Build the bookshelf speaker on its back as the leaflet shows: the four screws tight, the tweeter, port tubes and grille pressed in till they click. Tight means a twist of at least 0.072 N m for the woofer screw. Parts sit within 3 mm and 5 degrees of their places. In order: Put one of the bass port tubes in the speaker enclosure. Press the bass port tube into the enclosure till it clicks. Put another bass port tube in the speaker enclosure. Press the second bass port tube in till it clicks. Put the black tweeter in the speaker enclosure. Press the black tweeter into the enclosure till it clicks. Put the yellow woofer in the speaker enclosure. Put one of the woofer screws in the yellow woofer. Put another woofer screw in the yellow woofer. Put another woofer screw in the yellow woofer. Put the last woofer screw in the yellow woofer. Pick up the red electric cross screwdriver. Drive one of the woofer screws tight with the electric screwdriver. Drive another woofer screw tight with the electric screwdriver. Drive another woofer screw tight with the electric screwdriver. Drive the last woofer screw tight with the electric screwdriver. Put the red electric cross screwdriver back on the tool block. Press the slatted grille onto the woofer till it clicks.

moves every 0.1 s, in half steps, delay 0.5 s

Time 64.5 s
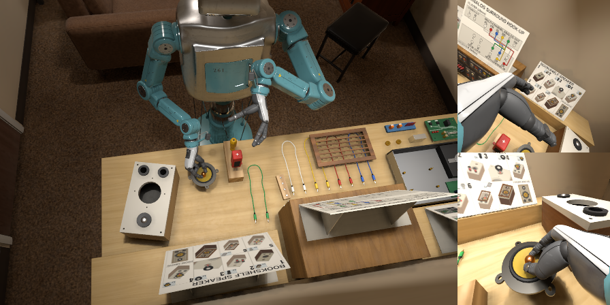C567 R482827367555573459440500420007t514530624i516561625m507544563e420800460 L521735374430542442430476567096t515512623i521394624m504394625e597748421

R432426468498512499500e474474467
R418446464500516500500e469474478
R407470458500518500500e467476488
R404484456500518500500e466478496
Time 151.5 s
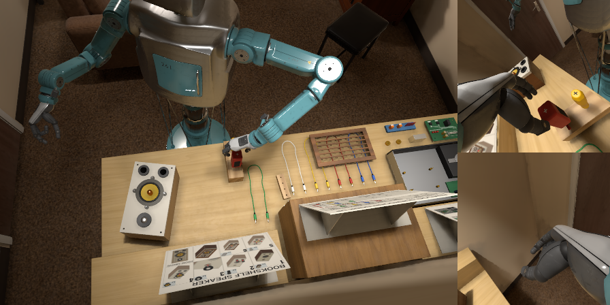C567 R338773384536564432412499453019t515522624i516571625m506543574e365777489 L520790379500600500599500513062t515492624i524415625m506414625e593714422

L500558500
L499550502
L500540500
L500524500
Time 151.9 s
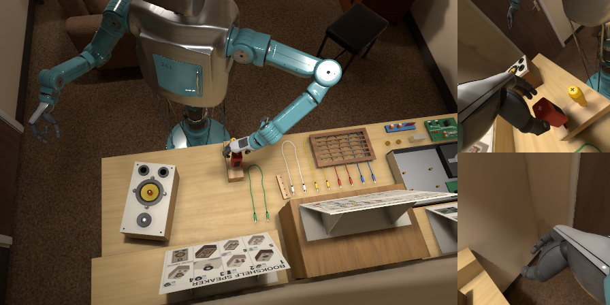C567 R338773384536564432412499453019t515522624i516571625m506543574e365777489 L520796379500600500599500513062t515492624i524415625m506414625e593718422

hold
hold
hold
Lt500495500i500505500m500505500
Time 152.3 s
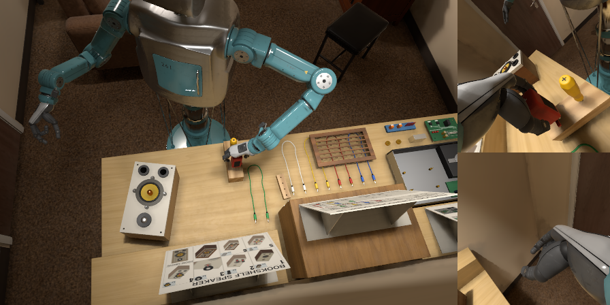C567 R338773384536564432412499453019t515522624i516571625m506543574e365777489 L520808379500600500599500513062t515492624i524415625m506414625e592729422

hold
Lt500495500i500505500m500505500
Lt500496500i500505500m500505500
Lt500496500i500505500m500505500
Lt500496500i500505500m500505500
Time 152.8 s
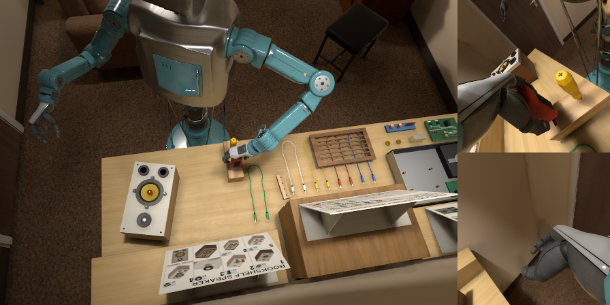C567 R338773384536564432412499453019t515522624i516571625m506543574e365777489 L520811379500600500599500513062t515492624i524415625m506414625e591731422

Lt500496500i500505500m500505500
Lt500496500i500505500m500505500
Lt500496500i500501500m500505500
Lt500496500i500499500m500499500
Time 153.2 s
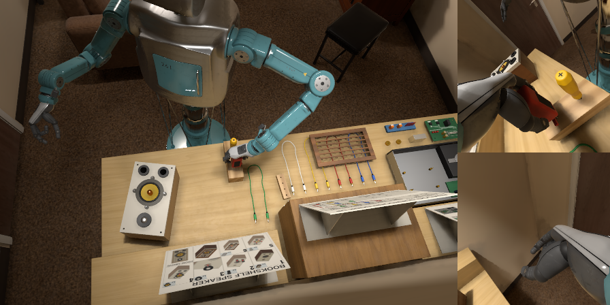C567 R338773384536564432412499453019t515522624i516571625m506543574e365777489 L520811379500600500599500513051t515487624i523420625m506420625e591731422

Lt500494499i500503499m500503499
Lt501482496i499510498m500509497
Lt502472492i499516497m499516495
Lt503469490i498516496m499516494
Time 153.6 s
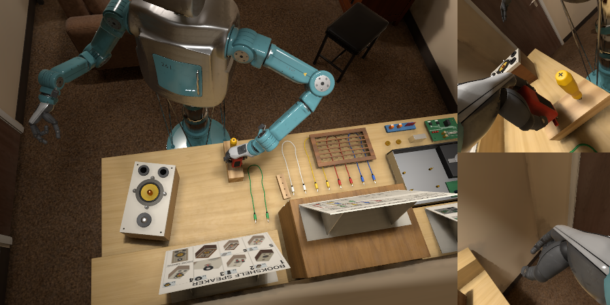C567 R338773384536564432412499453019t515522624i516571625m506543574e365777489 L520811379500600500599500513040t515482624i524427625m506427625e591731422

Lt503469490i498517496m499517494
Lt503468490
hold
hold
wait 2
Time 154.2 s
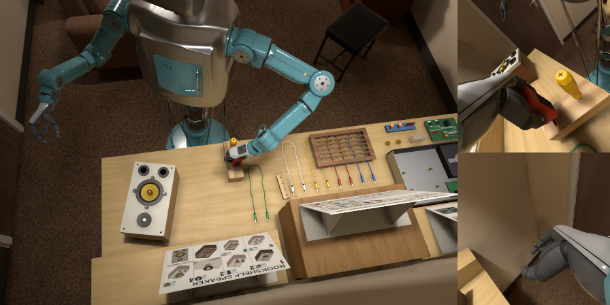C567 R338773384536564432412499453019t515522624i516571625m506543574e365777489 L520811379500600500599500513036t515479624i524428625m506428625e591731422

Le501510508
Le502524518
L500500500e498534520
Le496542527
Le494550533
Le489558536
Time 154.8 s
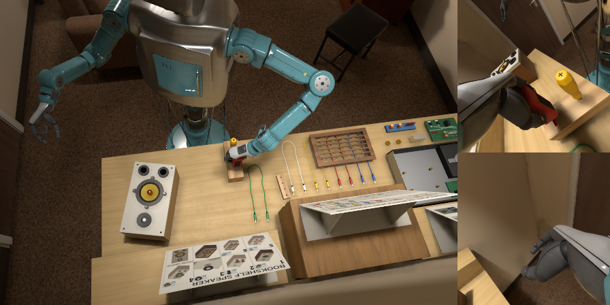C567 R338773384536564432412499453019t515522624i516571625m506543574e365777489 L520811379500600500599500513036t515479624i523428625m506428625e591731422

Le483564537
Le477568540
Le469572540
Le461574538
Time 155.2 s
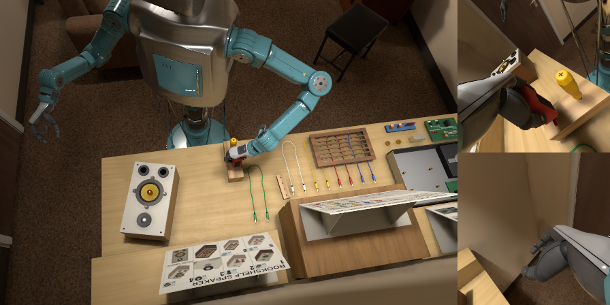C567 R338773383536564432412499453019t515522624i516571625m506543574e365777489 L520811379500600500599500513036t515479624i523428625m506428625e591738426

Le465558529
hold
hold
hold
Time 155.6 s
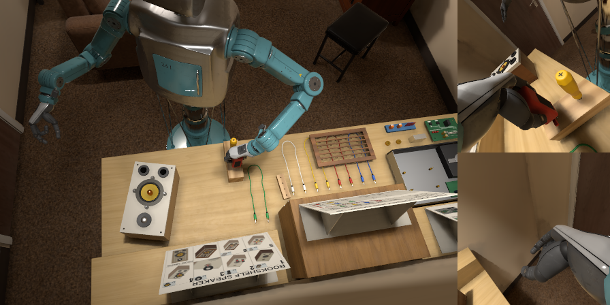C567 R338773384536564432412499453019t515522624i516571625m506543574e365777489 L520811379500600500599500513036t515479624i523428625m506428625e588751434

L500480500
L500458500
L500438500
L497428500500498500500
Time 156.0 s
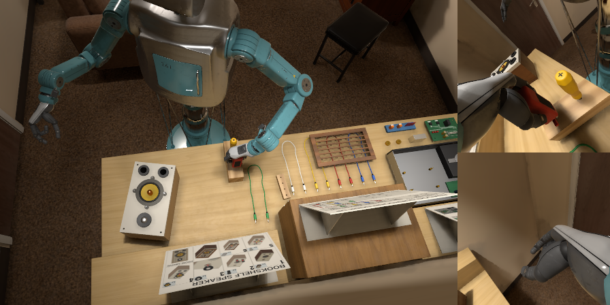C567 R338773384536564432412499453019t515522624i516571625m506543574e365777489 L520811379500600500599500513036t515479624i523428625m506428625e581762440

L492424497
L483426490500498500500
L457430474500494500500
L432434461500488500500t502468490i499516496m500516495e472502419
